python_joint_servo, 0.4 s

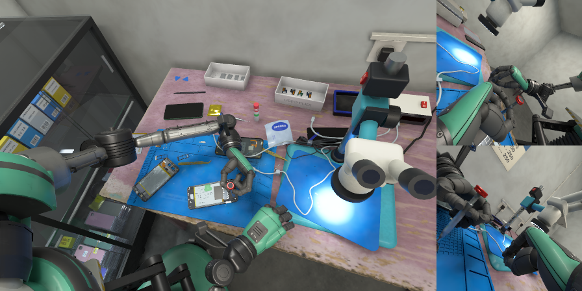R joints 24 21 -61 106 -42 -53 67, 494 46 50, 61 10 -79, 76 24 61, 0, tips 13 40 123, 21 48 125, 4 50 125, -12 51 122, -28 53 109. L joints 39 35 -40 60 128 -95 -20, 409 145 81, -81 -57 -15, -58 81 2, 0, tips 19 -38 106, 19 -54 107, 7 -45 63, -10 -43 56, -22 -41 51. Torso joints 246. Camera 362 -77 694, 13 52 -84, 88 -45 -15
right.servo_j([0.417, 0.361, -1.072, 1.847, -0.728, -0.929, 1.169])
right.gripper.move(0.000)
right.move_thumb(0.013, 0.040, 0.123)
right.move_index(0.021, 0.048, 0.125)
right.move_middle(0.004, 0.050, 0.125)
right.move_ring(-0.012, 0.051, 0.122)
right.move_little(-0.028, 0.053, 0.109)
left.servo_j([0.681, 0.612, -0.690, 1.045, 2.236, -1.663, -0.355])
left.gripper.move(0.000)
left.move_thumb(0.019, -0.038, 0.106)
left.move_index(0.019, -0.054, 0.107)
left.move_middle(0.007, -0.045, 0.063)
left.move_ring(-0.010, -0.043, 0.056)
left.move_little(-0.022, -0.041, 0.051)
torso.move(0.246)

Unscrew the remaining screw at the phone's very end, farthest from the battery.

right.servo_j([0.418, 0.360, -1.072, 1.846, -0.727, -0.929, 1.168])
right.move_thumb(0.015, 0.042, 0.123)
right.move_index(0.021, 0.050, 0.125)
left.servo_j([0.561, 0.684, -0.622, 1.189, 2.270, -1.502, -0.318])
left.move_thumb(0.019, -0.053, 0.098)
left.move_index(0.022, -0.039, 0.097)
left.move_ring(-0.011, -0.043, 0.056)
left.move_little(-0.021, -0.041, 0.052)
